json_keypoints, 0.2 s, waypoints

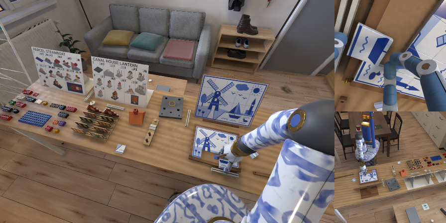R 389 143 39, 11 6 -99, 86 49 12, 41, tips 0 -71 147, 9 3 147, -5 2 145. Base. Head 45 54. Camera -9 202 789, 42 42 -80, 71 -71 0
{"arm": {"points": [376.6, 136.6, 158.5, 363.0, 128.4, 35.7, 415.6, 158.1, 43.0], "thumb": [0.0, -70.8, 146.8], "index": [8.7, 2.8, 146.8], "middle": [-4.7, 2.2, 145.4]}, "base": [0.0, 0.0, 0.000], "head": [0.785, 0.936]}

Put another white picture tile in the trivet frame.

{"arm": {"points": [385.4, 141.1, 158.5, 375.3, 135.7, 35.5, 425.4, 164.1, 43.9], "thumb": [0.0, -71.7, 146.8], "index": [6.9, 2.8, 146.2], "middle": [-1.5, 1.0, 143.6]}}
